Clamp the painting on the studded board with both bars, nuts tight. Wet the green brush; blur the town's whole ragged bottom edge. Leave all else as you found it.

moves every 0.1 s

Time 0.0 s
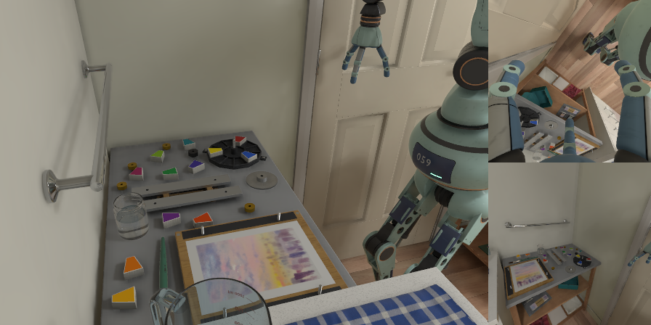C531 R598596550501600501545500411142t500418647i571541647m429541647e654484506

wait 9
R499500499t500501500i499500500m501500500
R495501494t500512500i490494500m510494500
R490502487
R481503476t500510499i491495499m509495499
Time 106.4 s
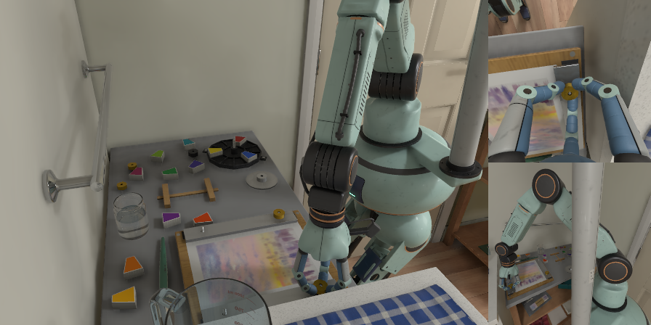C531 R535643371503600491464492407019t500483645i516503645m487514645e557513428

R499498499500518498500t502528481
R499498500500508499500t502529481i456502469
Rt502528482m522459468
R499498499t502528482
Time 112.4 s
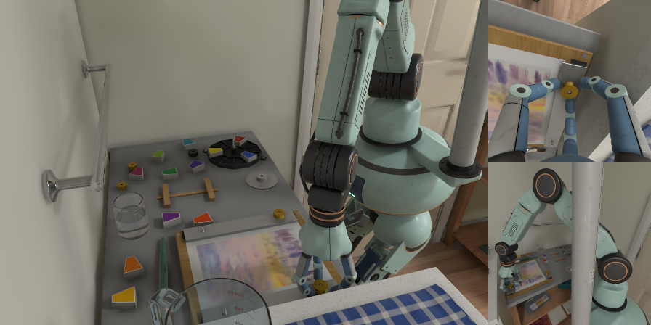C531 R535642371502599490500490400035t500474646i523512647m479514647e557513428

R500498500m499499500
R500496500
R500492501
R500488501
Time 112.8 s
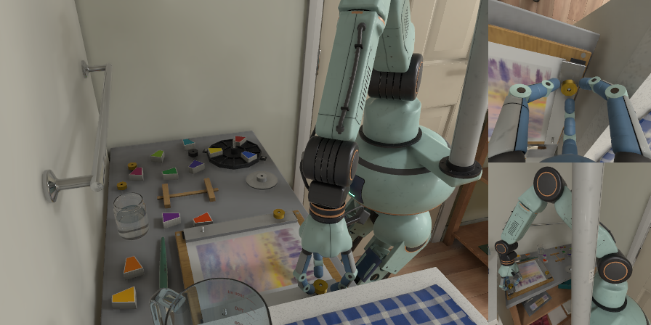C531 R535640371502599490500490400036t500474646i522513647m478513647e557512429

R500486501501499500500
R500488501
R500493501
hold
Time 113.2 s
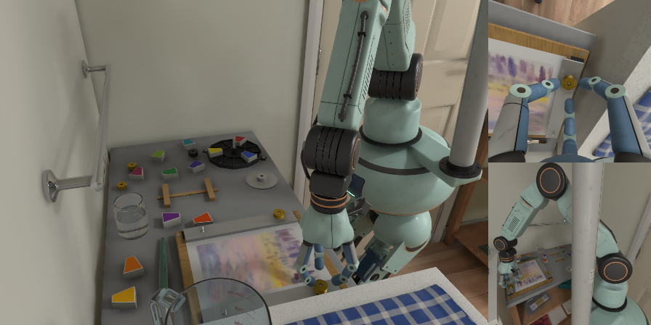C531 R535636372502600491500491400036t500474646i522513647m478513647e558509431

hold
hold
R494498505500501500500t500504500i495497500m505497500
R487496512500503500500
R476496523501507501500t500504500i495497500m505497500
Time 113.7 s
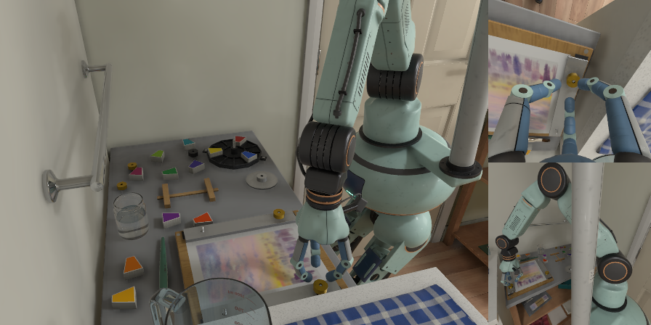C531 R533635374502600491498491400029t500477646i519511647m481511647e558508433

R467497532502511501500t500504500i495497499m505497499
R461497538502513501500t500504501i495497500m505497500
R457498542502514502500t500504500i495498500m504497500
R455498544503514502500t500505500i495498500m504497500
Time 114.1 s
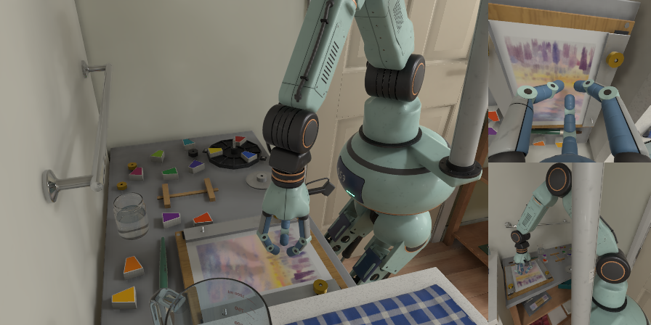C531 R519634388500600493483493402019t500481647i514508647m486508647e552506441

R455498544503515502500t500506500i495497500m505497500
R455499543502515503500t500505500i495497500m505497500
R455500544502515503500t500505500i495497500m505497500
R455500543502515503500t500505500i495497500m505497500
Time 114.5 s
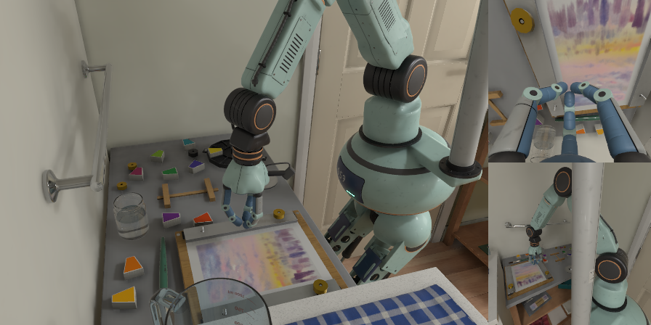C531 R497633410495600497459495409004t500488647i508505647m492505647e545506450

R455500544502515503500t500505500i495497500m505497500
R455500544502515503500t500505500
R456500543501514503500t500505498i493496496m507496496
R455500543501514503500t500506497i492496495m508496495
